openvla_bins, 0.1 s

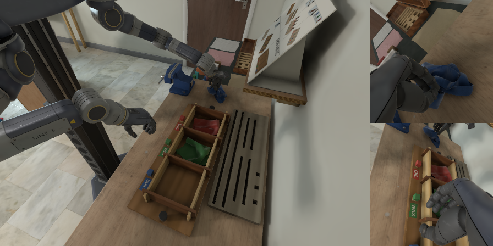R -163 30 658, -1 68 74, 70 -52 49, 30, tips 15 24 124, 21 69 125, 4 70 125, -13 70 122, -28 72 109. L 177 -200 1050, -1 67 74, -62 57 -53, 0, tips 16 -48 121, 22 -56 125, 4 -55 125, -12 -52 122, -28 -54 109. Base. Camera 720, 1 -68 -74

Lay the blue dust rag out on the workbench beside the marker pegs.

128 128 128 128 128 128 81 128 128 128 128 128 128 128 128 128 128 128 128 128 128 128 128 127 127 128 128 128 0 128 128 128 128 128 128 128 128 128 128 128 128 128 128 128 128 128 128
